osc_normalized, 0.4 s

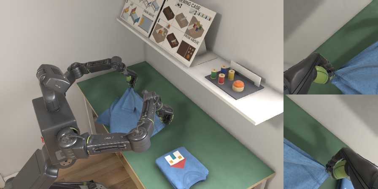R 581 -125 128, -8 0 -100, 100 3 -8, 0, tips 16 36 125, 22 48 125, 7 48 125, -12 47 122, -27 49 109. L 565 291 127, -9 0 -100, -100 -2 9, 0, tips 15 -39 124, 21 -53 126, 4 -51 126, -12 -47 121, -27 -49 109. Base. Camera -30 -1229 1239, 32 74 -59, 90 -44 -6

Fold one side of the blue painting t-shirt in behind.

[0.255, -0.002, -0.181, -0.003, 0.047, 0.004, 1.00, 0.000, 0.000, 0.000, 0.000, 0.000, 0.000, 0.000, 0.000, 0.000, 0.000, 0.000, 0.000, 0.000, 0.000, 0.000, 0.250, -0.006, -0.181, -0.009, 0.046, -0.001, 0.99, 0.000, 0.000, 0.000, 0.000, 0.000, 0.000, 0.000, 0.000, 0.000, 0.000, 0.000, 0.000, 0.000, 0.000, 0.000, 0.000, 0.000, 0.000]
